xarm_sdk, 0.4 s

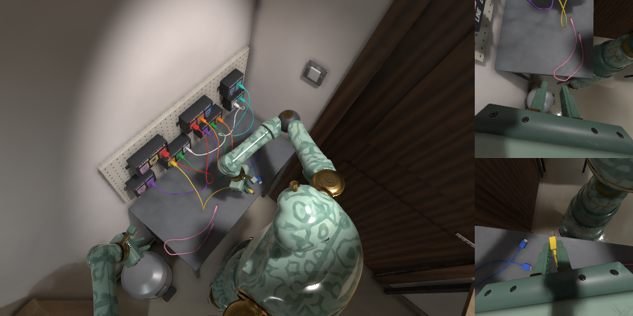R 286 -193 954, -47 -14 -87, -29 96 0, 12. L 468 246 992, -9 -49 -86, -98 18 0, 26. Base. Camera 170 260 2103, 19 -42 -89, -80 -58 11
right.set_servo_cartesian([286.3, -192.9, 953.6, -179.9, -29.5, -163.3])
right.set_gripper_position(91)
left.set_servo_cartesian([468.1, 245.7, 991.9, 179.8, -30.2, -100.3])
left.set_gripper_position(199)
base.move(0.0, 0.0, 0.0)

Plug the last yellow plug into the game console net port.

right.set_servo_cartesian([291.8, -161.9, 994.2, -180.0, -29.8, -193.8])
right.set_gripper_position(0)
left.set_servo_cartesian([468.0, 245.8, 991.9, 179.8, -30.2, -100.3])
